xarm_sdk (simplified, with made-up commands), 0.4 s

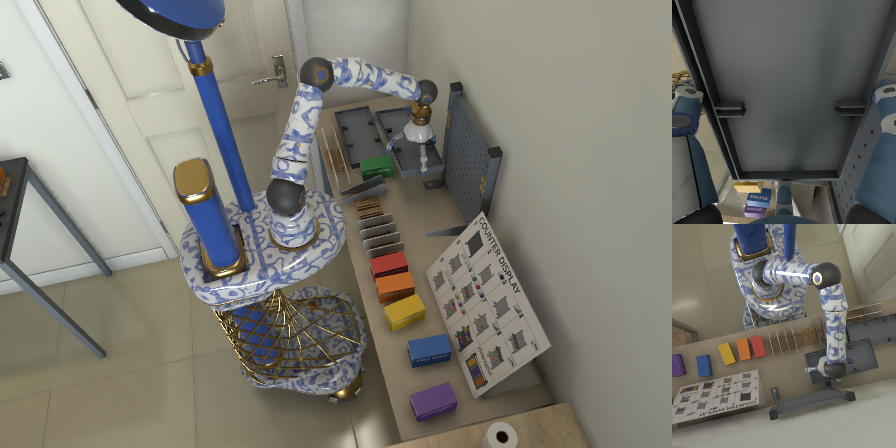R 508 130 1006, -9 0 -100, 82 -56 -7, 142, tips 0 -87 142, 81 47 138, -71 42 143. Base. Camera -5 -979 2217, 12 60 -79, 95 -29 -8
arm.set_servo_cartesian([508.3, 129.7, 1006.1, -175.9, 2.9, 55.7])
arm.set_gripper_position(850)
arm.move_thumb(0.0, -87.3, 142.1)
arm.move_index(80.7, 46.9, 137.7)
arm.move_middle(-71.3, 42.0, 142.8)
base.move(0.0, 0.0, 0.0)

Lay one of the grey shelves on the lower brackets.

arm.set_servo_cartesian([493.8, 25.8, 996.4, -174.1, 3.7, 55.1])
arm.move_thumb(3.5, -48.4, 150.1)
arm.move_index(43.7, 6.9, 146.7)
arm.move_middle(-62.4, 35.0, 146.2)
